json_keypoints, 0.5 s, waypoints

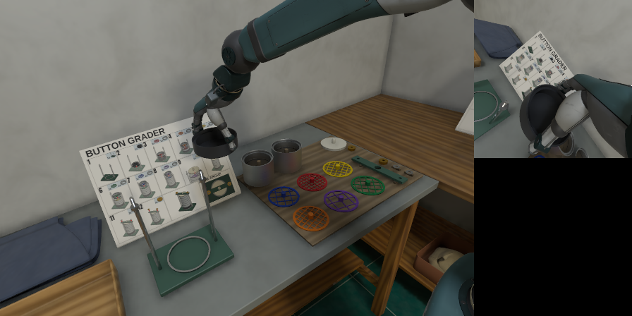R 646 14 293, 0 0 -100, 100 0 0, 96, tips 15 -18 120, 21 106 124, 4 103 126. Base. Camera 177 376 586, 63 -58 -51, -72 -68 -11
{"arm": {"points": [646.6, 14.6, 412.7, 588.3, 13.9, 292.9, 704.3, 14.4, 292.5], "thumb": [15.1, -17.8, 120.1], "index": [21.3, 106.1, 123.5], "middle": [4.4, 103.3, 125.5]}, "base": [0.0, 0.0, 0.000]}

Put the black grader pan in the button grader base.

{"arm": {"points": [647.5, 142.0, 409.8, 592.1, 129.3, 290.0, 702.4, 153.3, 289.6], "thumb": [13.1, -8.7, 122.2], "index": [20.3, 92.5, 127.1], "middle": [4.8, 92.3, 126.3]}}
